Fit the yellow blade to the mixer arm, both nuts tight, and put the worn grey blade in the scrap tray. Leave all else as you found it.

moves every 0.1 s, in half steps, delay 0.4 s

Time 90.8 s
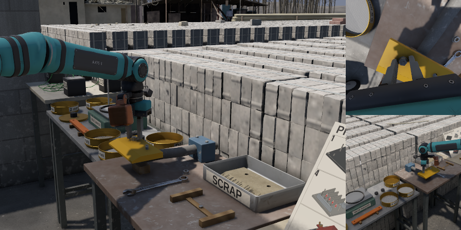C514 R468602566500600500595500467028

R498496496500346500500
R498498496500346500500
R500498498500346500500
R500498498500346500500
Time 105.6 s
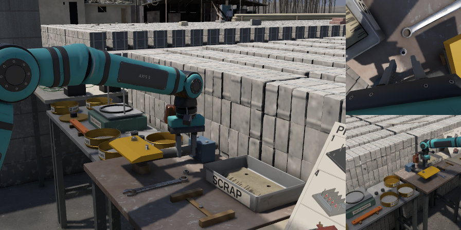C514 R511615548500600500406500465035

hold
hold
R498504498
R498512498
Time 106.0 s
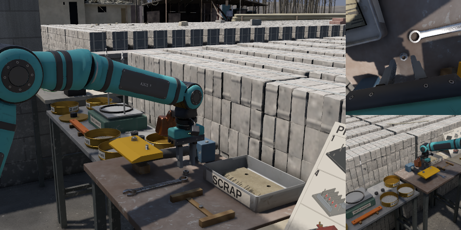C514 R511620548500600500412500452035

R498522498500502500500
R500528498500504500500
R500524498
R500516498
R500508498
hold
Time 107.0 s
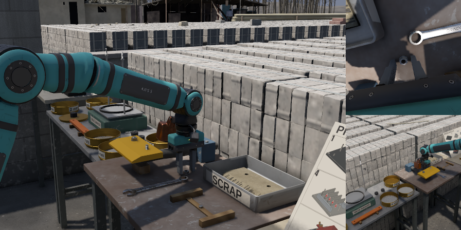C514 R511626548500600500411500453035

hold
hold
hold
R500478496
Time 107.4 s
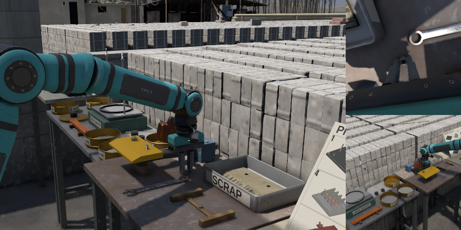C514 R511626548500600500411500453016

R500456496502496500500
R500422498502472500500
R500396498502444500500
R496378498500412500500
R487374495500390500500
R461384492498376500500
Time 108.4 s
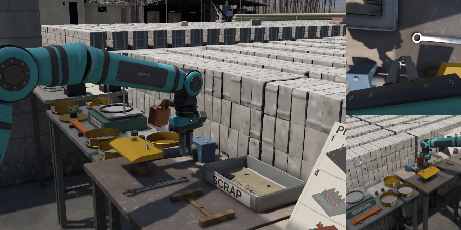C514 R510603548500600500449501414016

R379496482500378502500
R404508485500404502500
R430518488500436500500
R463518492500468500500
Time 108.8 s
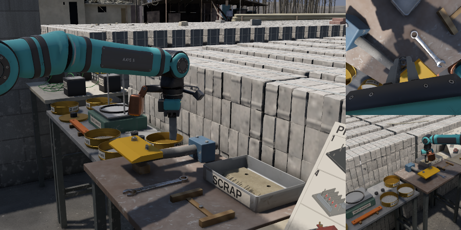C514 R496595546501600500509500400016

R481512496500486500500
R494502497
hold
hold
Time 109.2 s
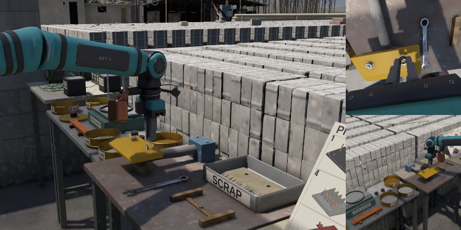C514 R481596544500600500556500417016

R500500496
R500504496
R500510498
R500514498
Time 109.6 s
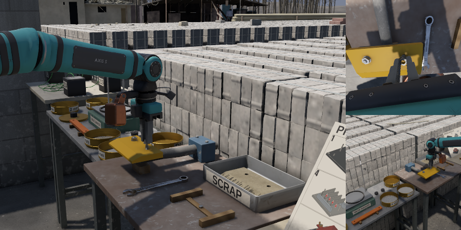C514 R480597544500600500559500419016

R498516498
R498516496
R498510496
R500504498
hold
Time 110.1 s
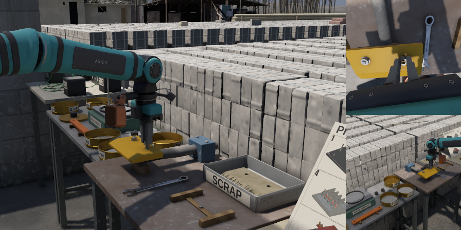C514 R480599544500600500559500419016

hold
R500500498500546500500
R500500498500594500500
R500500498500634500500
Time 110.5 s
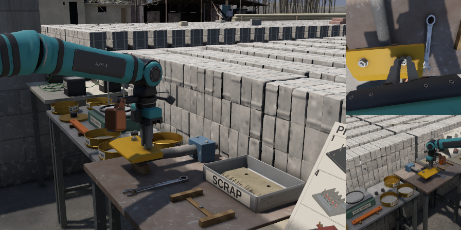C514 R480601544500600500559500419016

R500500498500650500500
R500500498500654500500
R500498498500656500500
R500498498500656500500
R500498496500656500500
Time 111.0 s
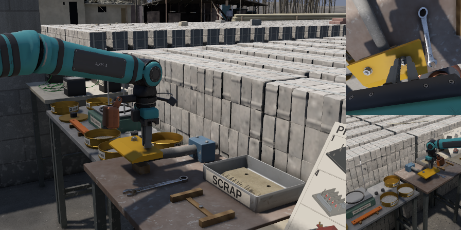C514 R480601544500600500507500400016

R500498496500654500500
R500498496500654500500
R500498496500654500500
R500498496500654500500
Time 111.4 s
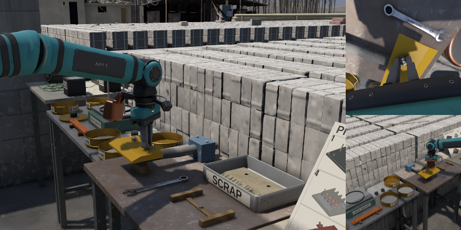C514 R480601544500600500438500422016

R500498496500654500500
R500498496500654500500
R498498496500654500500
R498498496500654500500
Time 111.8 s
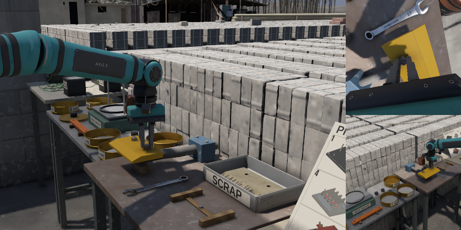C514 R480601544500600500400500504016

R498498496500654500500
R498498496500654500500
R498498496500654500500
R498498496500654500500
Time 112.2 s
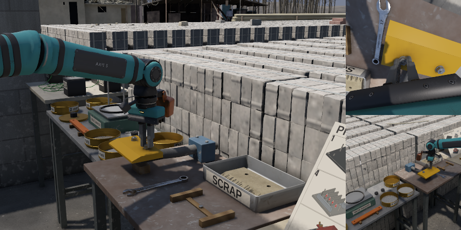C514 R480601544500600500436500577016

R498498496500654500500
R498498498500654500500
R498498498500654500500
R498498498500656500500
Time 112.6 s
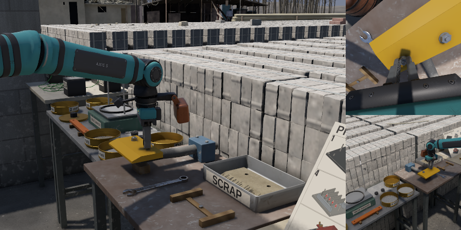C514 R480602544500600500514500599016

R498498498500656500500
R498496498500650500500
R500496498500626500500
R500496498500598500512
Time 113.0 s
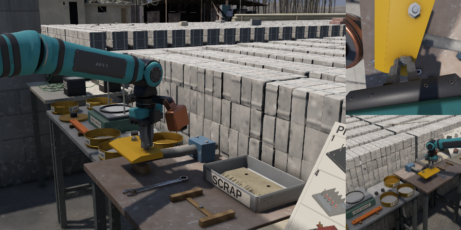C514 R480602544500600500576500565016

R500496498500560500500
hold
hold
R500498498500494500500
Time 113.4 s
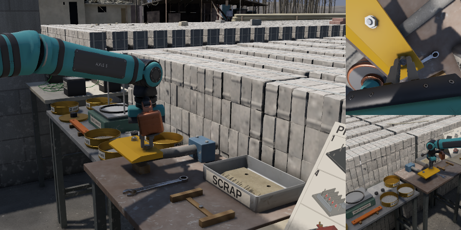C514 R480602544500600500600500493016

R498498496500454500500
R498498498500408500500
R498498496500370500500
R500496498500352500500
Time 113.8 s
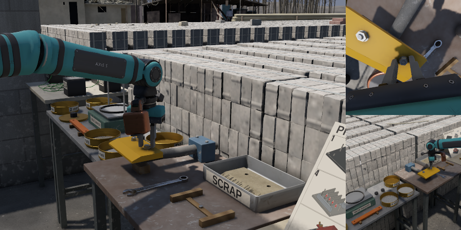C514 R480601544500600500596500474028

R500496498500348500500
R500496498500346500500
R498498498500346500500
R498498496502346500500
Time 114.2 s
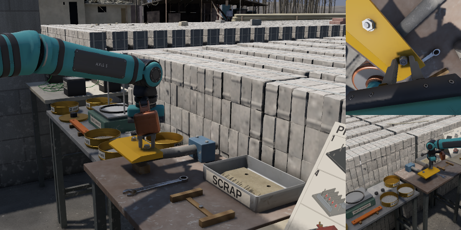C514 R480602544500600500595500530028

R500498496502346500500
R500496496502346500500
R500496498502346500500
R500496498500346500500
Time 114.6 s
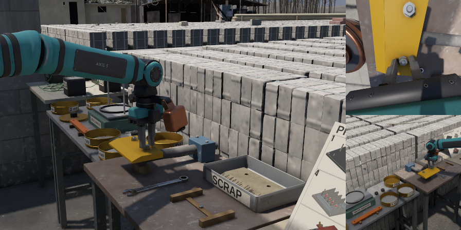C514 R480602544500600499551501586028

R500498498500346500500
R500498498500346500500
R498498498502346500500
R498496498502344500500
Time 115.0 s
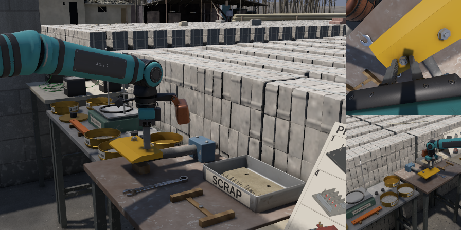C514 R480602544500600500471500596028

R500496496502344500500
R500496496500346500500
R500498496500346502500
R500498498500346502500
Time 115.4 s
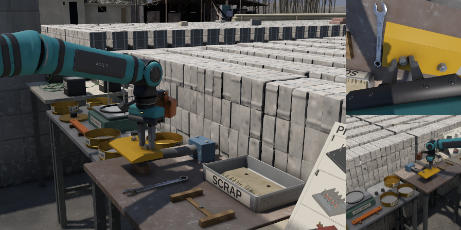C514 R480602544500600500410500543028

R500498498500346502500
R500498498500346500500
R498496498500346500500
R498496498500348500500
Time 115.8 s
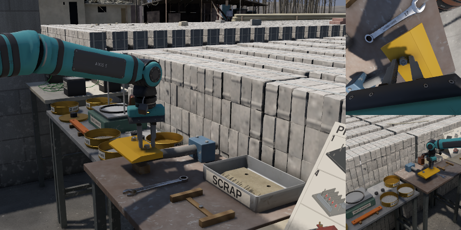C514 R480602544500600500408500461028

R500496498500354500500
R500498498500368500500
R500498498500406500500
hold
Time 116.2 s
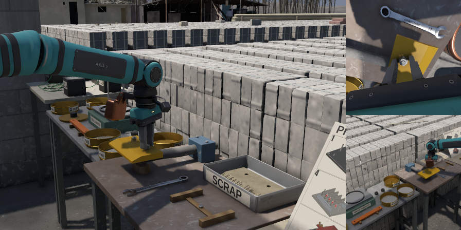C514 R480602544500600500467500406028

hold
R500496498500496500472
hold
hold
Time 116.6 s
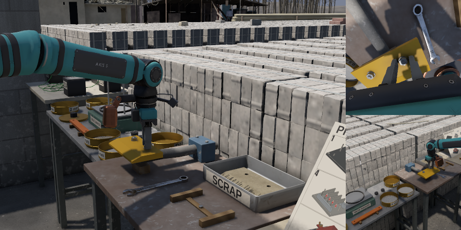C514 R480602544500600500533500406028

hold
hold
hold
R498498498500546500500
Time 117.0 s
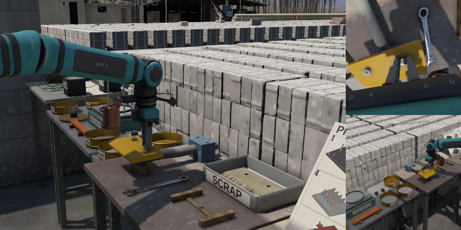C514 R480602544500600500537500407016

R498498498500592500500
R498498498500634500500
R500498498500648500500
R500498498500652500500
R500498498500654500500
R500498498500654500500
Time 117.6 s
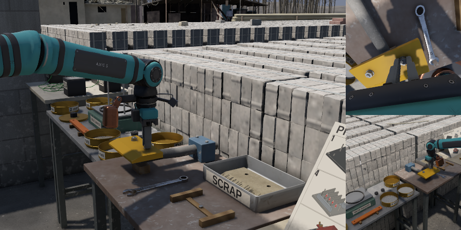C514 R480602544500600500511500401016

R500498498500654500500
R500498498500654500500
R500498498500654500500
R500498498500654500500
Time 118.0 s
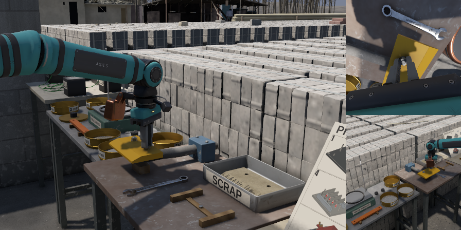C514 R480602544500600500427500431016

R500498498500654498500
R500498498500654498500
R500498498500654498500
R500498498500654500500
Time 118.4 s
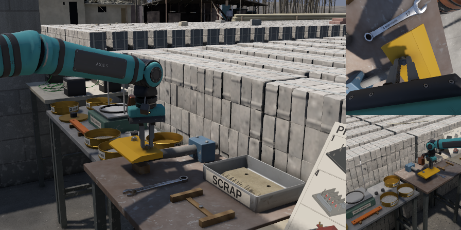C514 R480602544500600500400500497016

R500498498500654500500
R500498498500656500500
R500498498498656500500
R500498498498654500500
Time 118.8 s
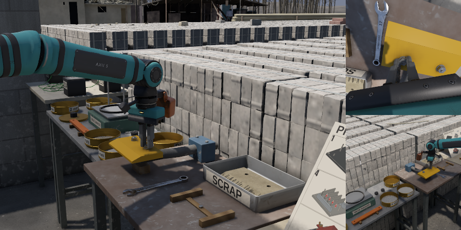C514 R480602544500600500431500572016

R500498498498654500500
R500498498498654500500
R500498498498654500500
R500498498498654500500
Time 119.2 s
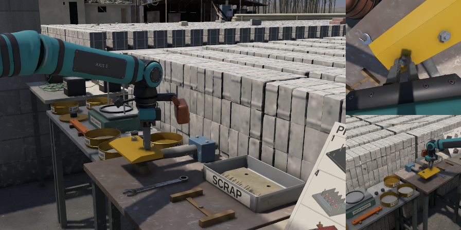C514 R480602544500600501508499600016

R500498498498654500500
R500498498500654500500
R500498498500650500500
R500498498500628500500
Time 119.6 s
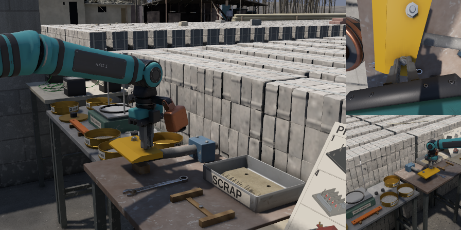C514 R480602544500600500585500553016

R500498498500598500512
R500498498500560500500
hold
R498496496
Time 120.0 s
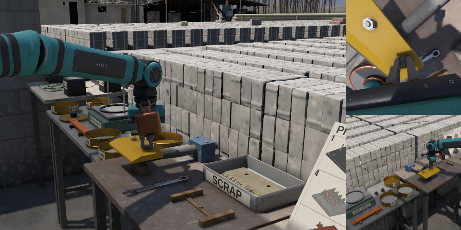C514 R480602544500600500599500483016

R498496496500494500500
R498496496500454500500
R500498498500408500500
R500498498500370500500
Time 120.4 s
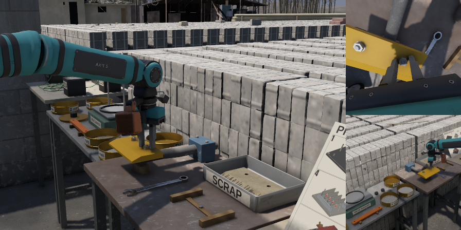C514 R480602544500600500587500451028

R500498498500352500500
R498496498500348500500
R498496498500346500500
R498496498500346500500
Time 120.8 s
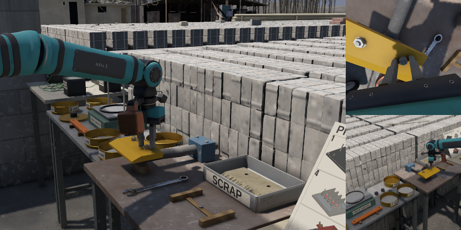C514 R480602544500600500597500475028

R500496496500346500500
R500498496502346500500
R500498496502346500500
R500498498502346500500
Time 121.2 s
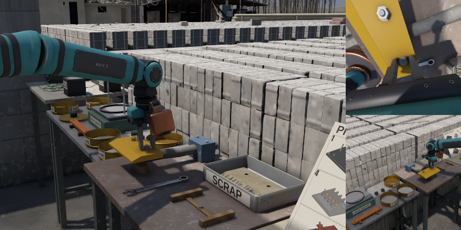C514 R480602544500600500584500554028

R500496498500346500500
R498496498500346500500
R498496498500344500500
R498496498502344500500
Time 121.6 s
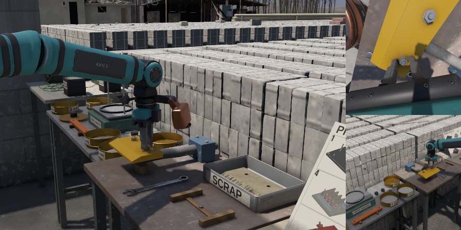C514 R480602544500600500516500599028

R500498496502346500500
R500498496502346500500
R500498496500346500500
R500498498500346500500
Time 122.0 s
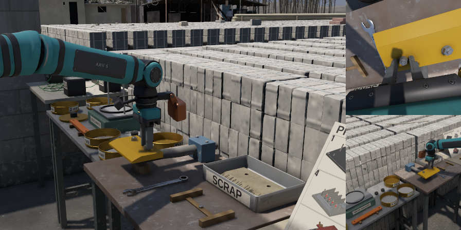C514 R480602544500600499438500578028

R500498498500346500500
R500498498500346502500
R500496498500346502500
R500496498500346500500
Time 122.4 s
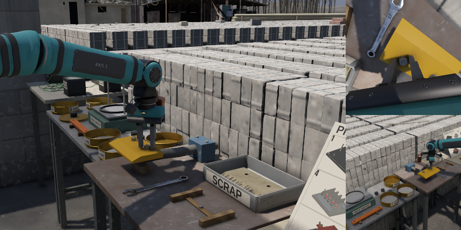C514 R480602544500600500400500506028

R500496498500348500500
R498496498500354500500
R498498498500368500500
R498498498500406500500
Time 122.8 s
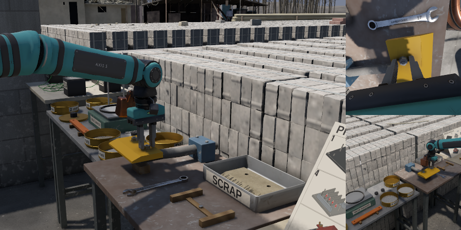C514 R480602544500600500429500430028

hold
hold
R500496498500496500472
hold
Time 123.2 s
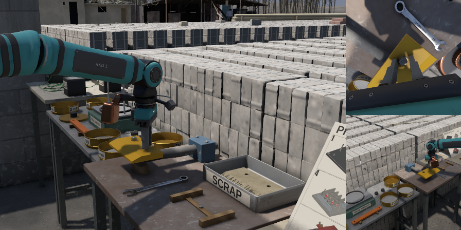C514 R480602544500600500498500400028

R500498498500500500500
hold
hold
hold
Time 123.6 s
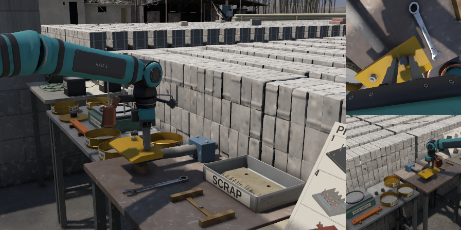C514 R480602544500600500513500401016

R500498498500546500500
R500498498500594500500
R500498498500634500500
R500498498500648500500
R500498498500652500500
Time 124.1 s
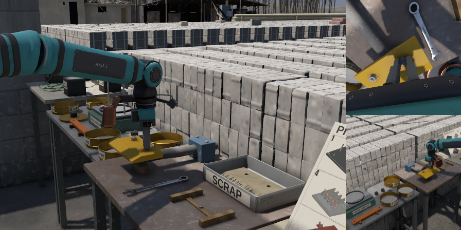C514 R480602544500600500510500401016

R500498496500654500500
R500498496500654500500
R500498496500654500500
R500498496500654500500
